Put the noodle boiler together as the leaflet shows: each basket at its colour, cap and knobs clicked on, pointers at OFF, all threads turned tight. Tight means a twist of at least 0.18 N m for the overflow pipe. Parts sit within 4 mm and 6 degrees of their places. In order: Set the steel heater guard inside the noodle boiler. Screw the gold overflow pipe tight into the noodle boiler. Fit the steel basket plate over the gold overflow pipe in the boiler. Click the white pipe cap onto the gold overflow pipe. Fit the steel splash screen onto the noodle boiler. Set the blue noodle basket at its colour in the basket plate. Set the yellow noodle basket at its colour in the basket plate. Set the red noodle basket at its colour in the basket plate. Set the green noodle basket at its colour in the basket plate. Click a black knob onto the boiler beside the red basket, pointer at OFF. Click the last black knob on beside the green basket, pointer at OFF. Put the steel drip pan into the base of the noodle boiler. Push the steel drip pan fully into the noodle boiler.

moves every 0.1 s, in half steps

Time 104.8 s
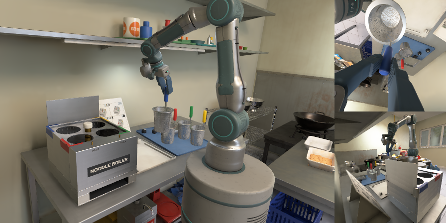C516 R502556538533589533430500571021e551466465

R395452419499444501500
R392450425497444503500
R386448432497442502500
R381448440498440501500
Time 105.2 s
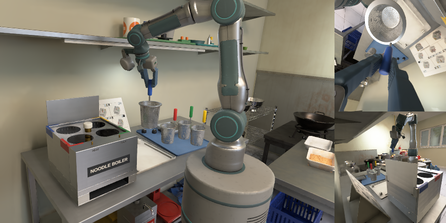C516 R479546523517589542407500537021e553465459

R378450444498440501500
R376452442498440501500
R375456441498442502500
R373464439500442502500
